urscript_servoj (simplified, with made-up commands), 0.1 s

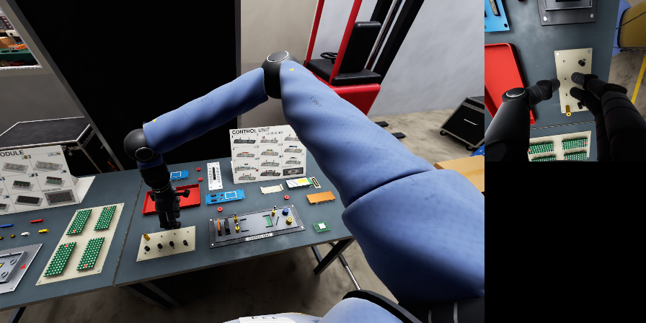R joints 96 3 -108 109 -71 5 23, 550 172 121, -8 0 -100, -99 15 8, 18, tips 0 -21 176, 15 20 178, -15 20 178. Torso joints 808. Base. Head -12 43. Camera 139 -19 779, 71 -15 -68, -20 -98 0
servoj([1.6810, 0.0536, -1.8779, 1.9009, -1.2337, 0.0794, 0.4088])
rq_move(224)
set_thumb([0.000, -0.021, 0.176])
set_index([0.015, 0.020, 0.178])
set_middle([-0.015, 0.020, 0.178])
set_torso([0.808])
set_base([0.000, 0.000, 0.0000])
set_head([-0.2015, 0.7494])

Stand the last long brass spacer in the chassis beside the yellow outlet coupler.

servoj([1.6966, -0.0557, -1.8989, 1.8078, -1.1807, 0.0993, 0.6125])
set_index([0.015, 0.020, 0.177])
set_base([0.000, 0.000, 0.0001])
set_head([-0.2035, 0.7497])
